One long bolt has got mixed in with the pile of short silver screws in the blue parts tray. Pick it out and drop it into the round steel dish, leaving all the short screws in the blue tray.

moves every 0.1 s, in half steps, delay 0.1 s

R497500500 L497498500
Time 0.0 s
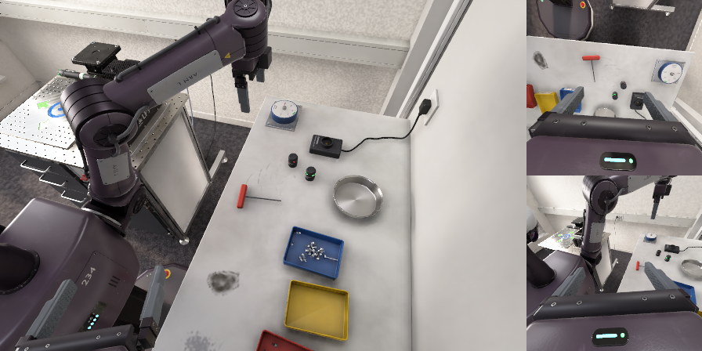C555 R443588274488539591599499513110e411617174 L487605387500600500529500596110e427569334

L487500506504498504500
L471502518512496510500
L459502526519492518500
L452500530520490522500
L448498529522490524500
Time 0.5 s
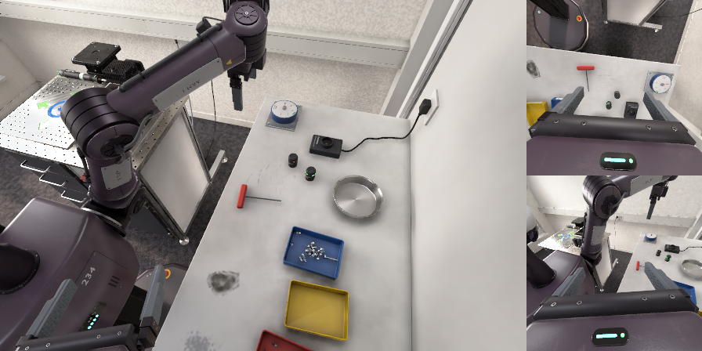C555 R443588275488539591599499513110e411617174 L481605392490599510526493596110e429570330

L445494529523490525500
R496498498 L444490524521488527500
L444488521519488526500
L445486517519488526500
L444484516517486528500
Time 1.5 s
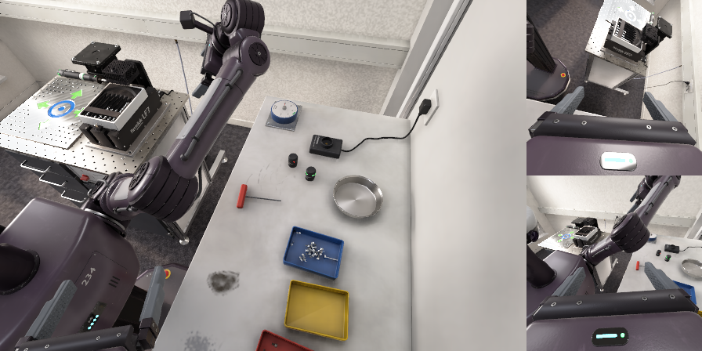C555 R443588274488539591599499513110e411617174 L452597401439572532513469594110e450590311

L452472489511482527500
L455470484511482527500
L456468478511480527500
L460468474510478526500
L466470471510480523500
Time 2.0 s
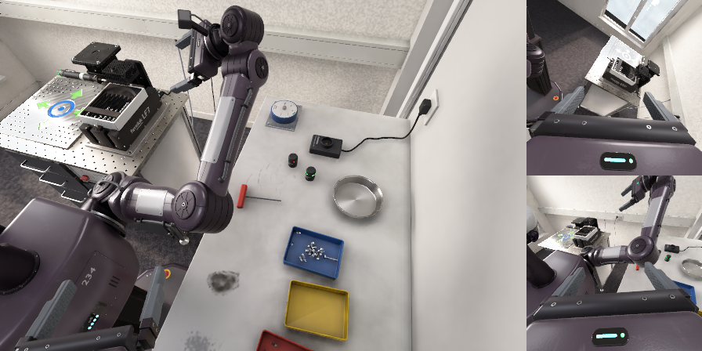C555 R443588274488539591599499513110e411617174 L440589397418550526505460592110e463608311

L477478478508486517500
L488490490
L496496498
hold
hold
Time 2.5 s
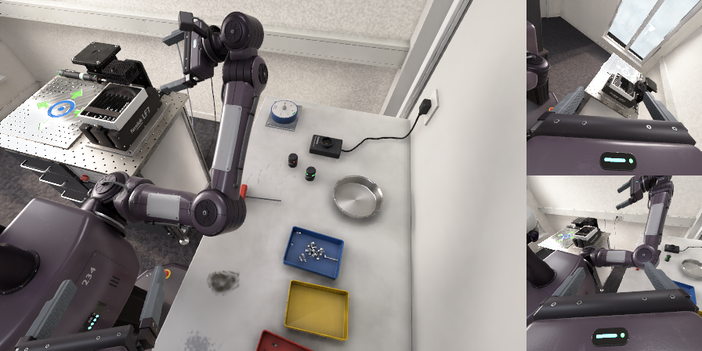C555 R443588274488539591599499513110e411617174 L436585393411541521501456590110e468619314

hold
hold
L494498500
hold
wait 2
L488488487502490509500
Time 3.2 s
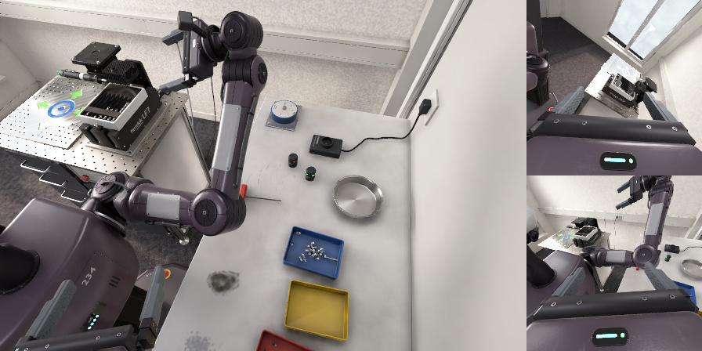C555 R443588274488539591599499513110e411617174 L436585393411541521501457590110e468619315

L479476471508480517500
L476472459509476522500
L475468452509474522500
L477468448509470519500
L477470445509468516500
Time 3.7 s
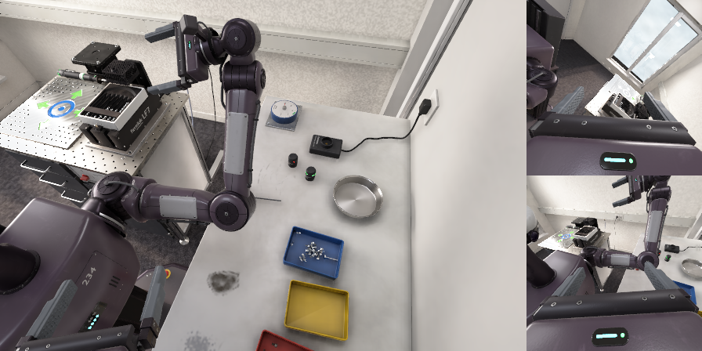C555 R443588274488539591599499513110e411617174 L431578383403525505491450586110e473633324

L481474444509466516500
L486476443509466516500
L491482443509466513500
L496486442509466510500
L503490441509464510500
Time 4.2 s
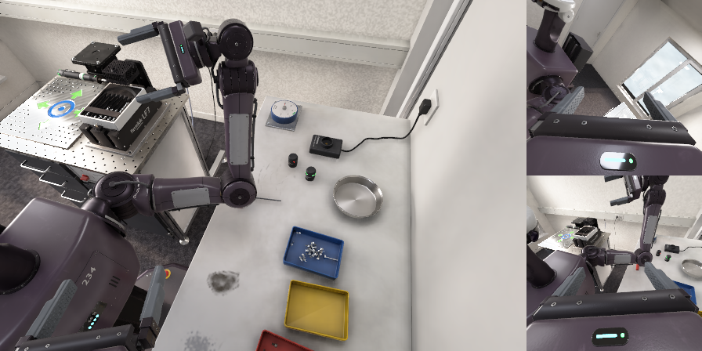C555 R443588274488539591599499513110e411617174 L428572368404512475473440575110e473648348

L509494438509464510500
L514500438510464508500
L520506439510464508500
L527512440510466508500
L533518438510466508500
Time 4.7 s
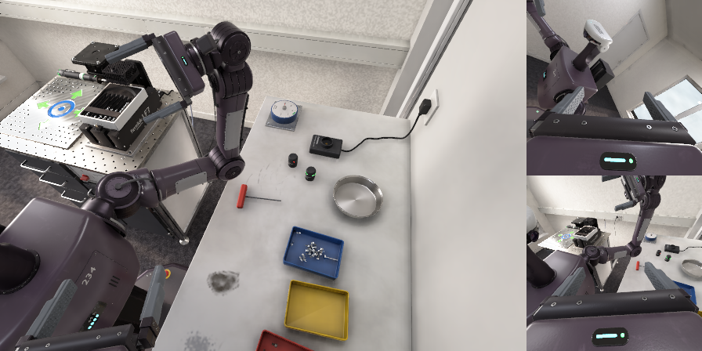C555 R443588275488539591599499513110e411617174 L432573351417508445456431557110e462656375

L540524434510464508500
L546530434510464508500
L551534434511464506500
L555538436513464505500
L558540439515464502500
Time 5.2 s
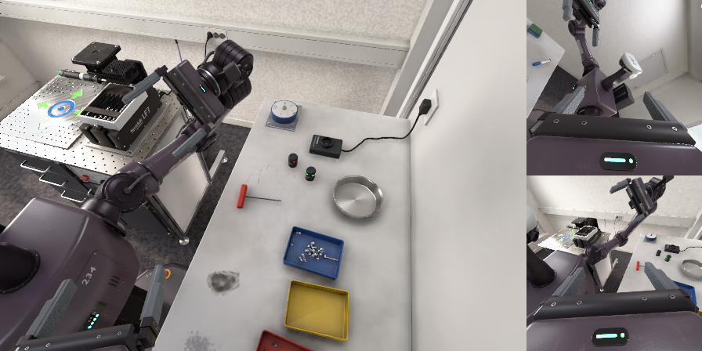C555 R443588275488539591599499513110e411617174 L446581333439510422446423533110e439652400

L559542443517466501500e422378536
L561546448517466501500e423360516
L562550455517466498500e421358496
L563552462519468494500e432364475
L563556465520470495487e447372456
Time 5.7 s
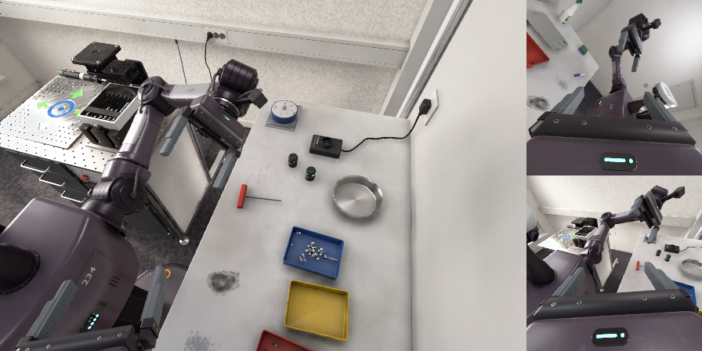C555 R443588274488539591599499513110e411617174 L463594319466523409440420502110e416619408

L565558468522468494500e457382444
L565560471523468493474e468392432
L562562473523470493500e479410432
L562564476524472491475e487432441
L562564482524472491500e494448449
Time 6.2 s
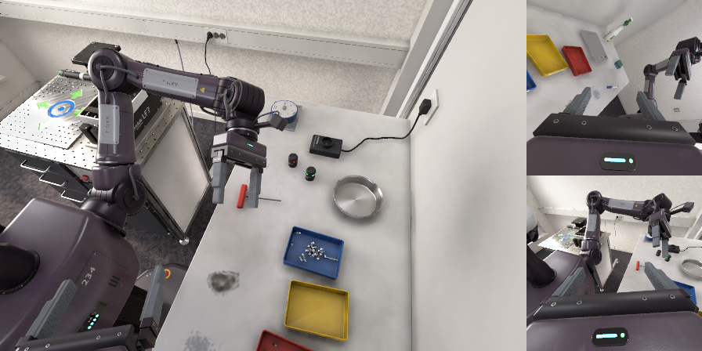C555 R443588274488539591599499513110e411617174 L482611311494543410440427469077e405589393

L559564484526472490488e499458452
L557564486526474490500e504464453
L556564487526474490487e510474464
L554564491527474489500e518486478
L555564496527474489487e525492486
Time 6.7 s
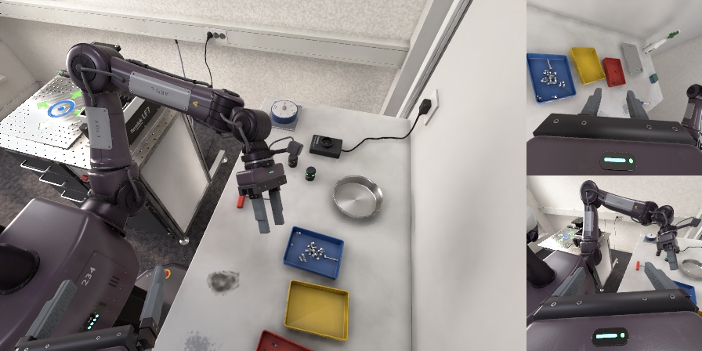C555 R443588274488539591599499513110e411617174 L499630307520563425445443439045e405578380

L552566498527476489500e536494486
L552566501526476487488e542496484
L552566504528476486500e546498482
L551568505528476486500e555502480
L549566507526478484500e562504479
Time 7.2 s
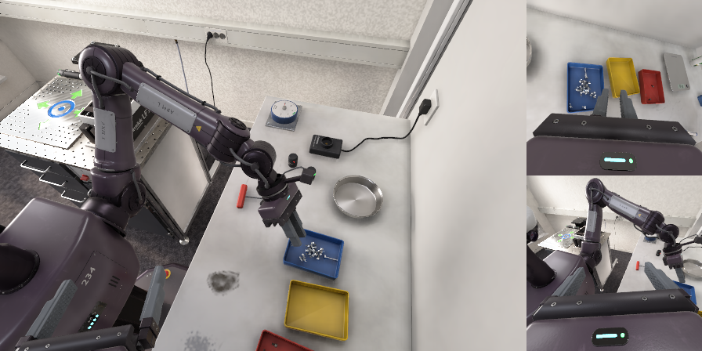C555 R443588274488539591599499513110e411617174 L514649308543575450456469416020e414576376

L548566508526478484500e568510476
L546564509526478484500e569514475
L541558509523480484500e568520476
L529544508518486487500e556518481
L520530507510490491500e542516486
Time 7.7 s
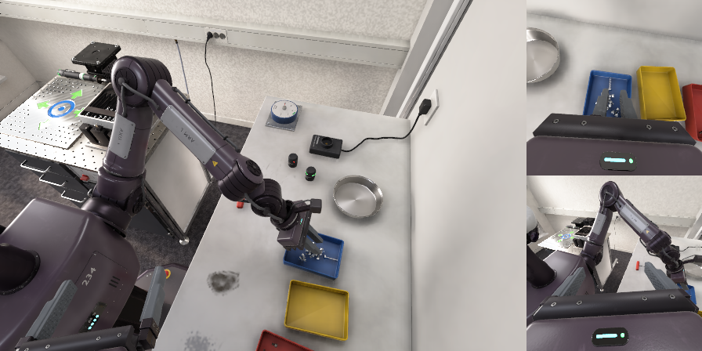C555 R443588274488539591599499513110e411617174 L527667311560577478471495405020e431579370

L508514503506494495500e524510491
hold
hold
hold
hold
L507514496500502500500e524516503
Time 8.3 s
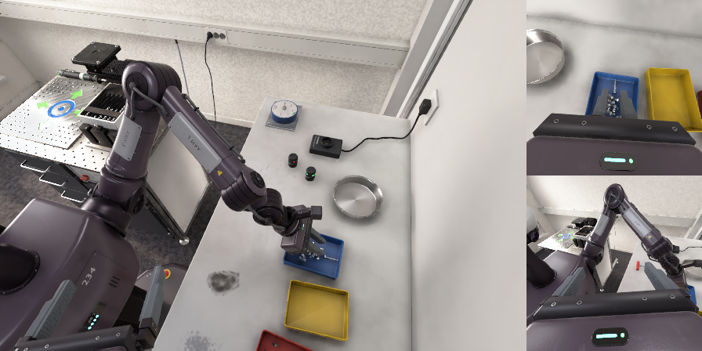C555 R443588274488539591599499513110e411617174 L530670311563575483474500403020e436581368

L516530491e542532508
L525542488500502500500e551544508
L527544489e553550508
L524534491e545546508
L519524494e532536506
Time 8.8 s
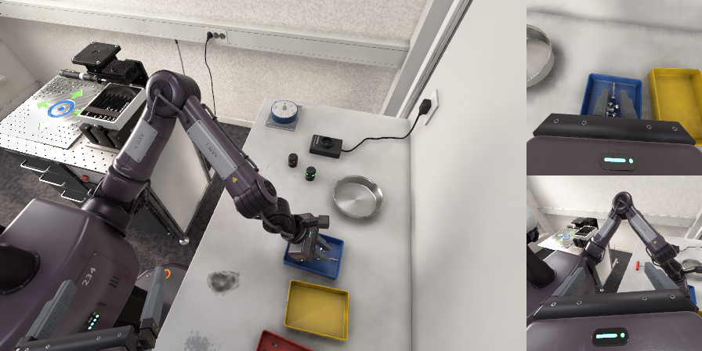C555 R443588274488539591599499513110e411617174 L535678309563576482472500404020e446590370

L512516495e524528503
L509512498e518520499
L504506499
hold
hold
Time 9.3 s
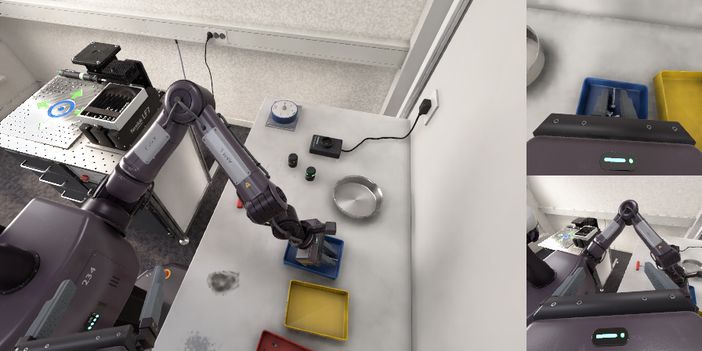C555 R443588274488539591599499513110e411617174 L539683308563576482473500404020e451596371

L497498500500500500480
hold
L499498499
hold
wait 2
L497496500
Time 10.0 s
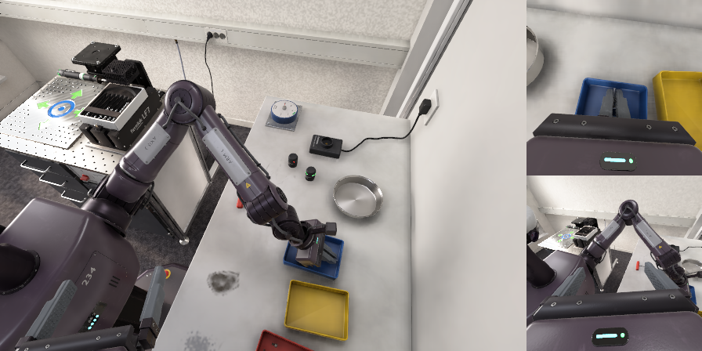C555 R443588274488539591599499513110e411617174 L539683308563576482473500404005e451596371

L497490500
L497482500e501508510
L497476500e502516517
L497472503e499516517
L496462501e498512515
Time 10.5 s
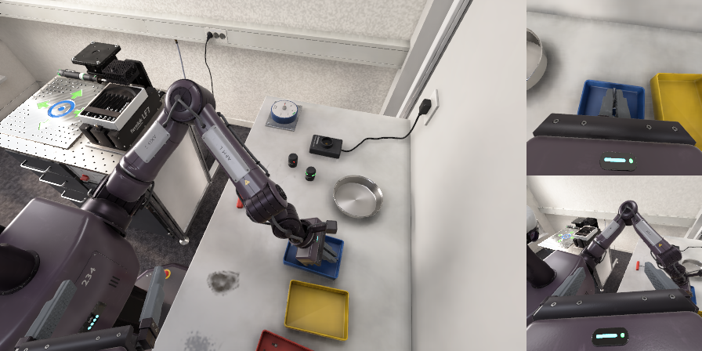C555 R443588274488539591599499513110e411617174 L539680308563576482472500404005e451597374

L496456501
L496462501
L496472501
L497484500
hold
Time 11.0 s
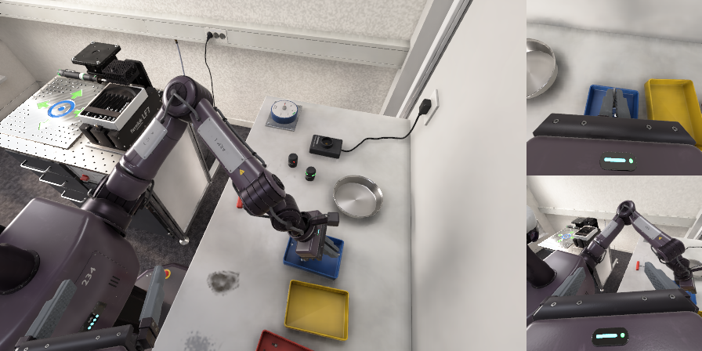C555 R443588274488539591599499513110e411617174 L538671308563576482472500404005e448597377

hold
L506488516
L518476535499500499500
L530472554
L539474570
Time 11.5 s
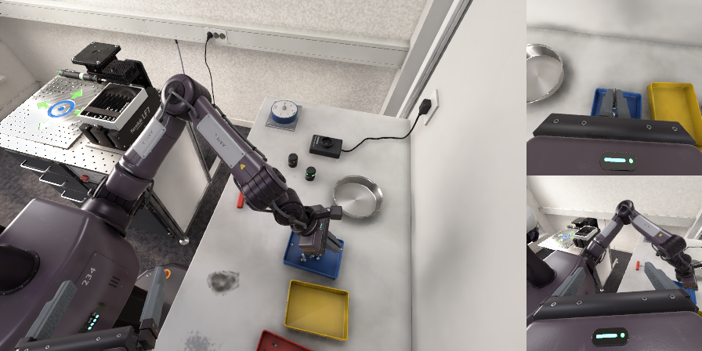C555 R443588274488539591599499513110e411617174 L540668312563575482473500404005e447598379

L544478579500500497500
L547482582
L546488583
L546494583500500497500
L546506580e511526509
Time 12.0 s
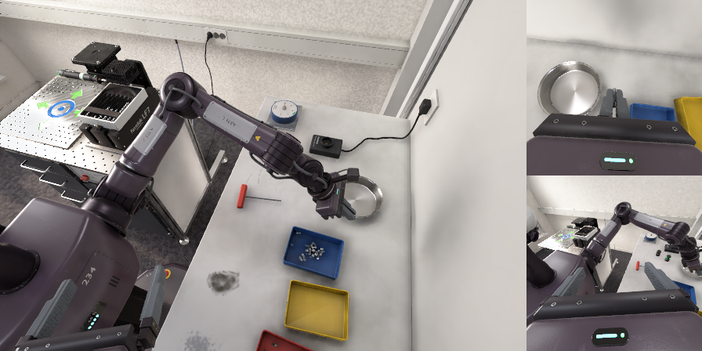C555 R443588274488539591599499513110e411617174 L553663333564575481472500404005e444601384

L544520579
L538540566500500497500
L526554549
L513554529
L504546513
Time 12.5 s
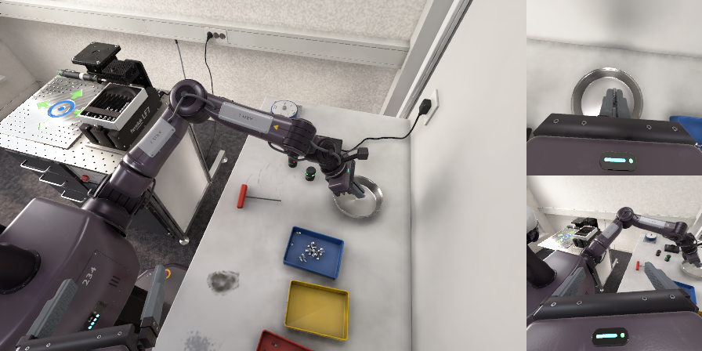C555 R443588275488539591599499513110e411617174 L565672352565574481472500404005e447608387

L500532503
L499520501
L499508501
hold
hold
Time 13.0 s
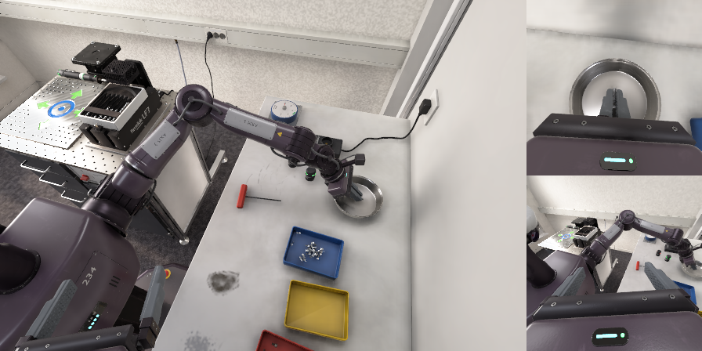C555 R443588274488539591599499513110e411617174 L566680354565573481472500404005e449611387

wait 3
L497494497
hold
hold
L496498498
hold
L497498500500500500521
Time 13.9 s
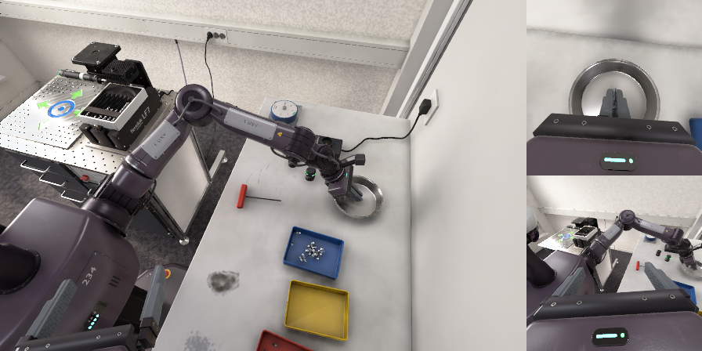C555 R443588274488539591599499513110e411617174 L566680354565573481472500404005e449611387

hold
hold
hold
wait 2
L496494498
L490480501
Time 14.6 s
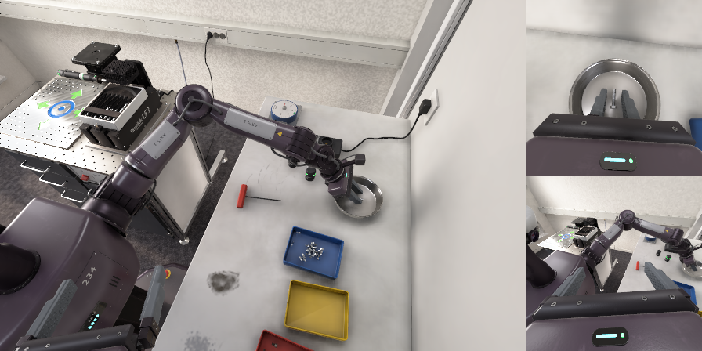C555 R443588274488539591599499513110e411617174 L566680354565573481472500404026e449611387

L483460502500500500540
L476440506500500500540
L471428507500500500540
L469422507500500500540
L466420507500500500540
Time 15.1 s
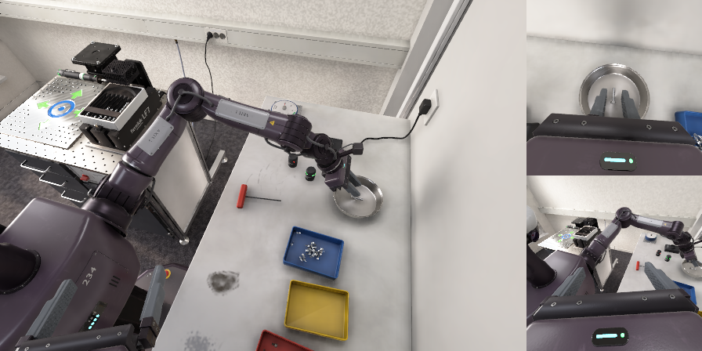C555 R443588274488539591599499513110e411617174 L562668356565573481472500404026e443608390

L469424507500500500540e477484507
L473434506500500500540e486488502
L480448505501500501540e492488497
L486462502501500501540e496488496
L492480500500500500527
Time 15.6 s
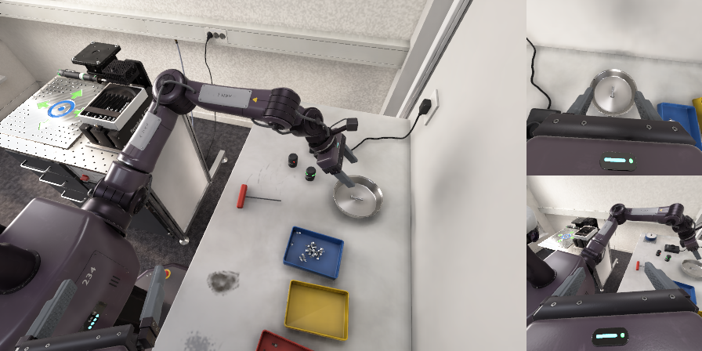C555 R443588274488539591599499513110e411617174 L554650358565573481472500404083e436604392

hold
L497498500
hold
hold
hold
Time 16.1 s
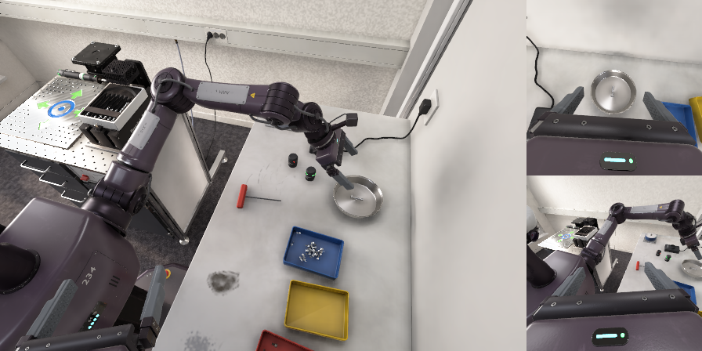C555 R443588275488539591599499513110e411617174 L554648358565573481472500404110e436603393

hold
hold
hold
hold
hold
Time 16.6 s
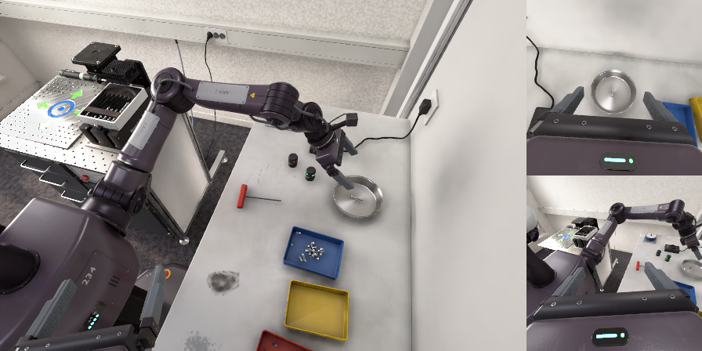C555 R443588274488539591599499513110e411617174 L554648358565573481472500404110e436603393

done
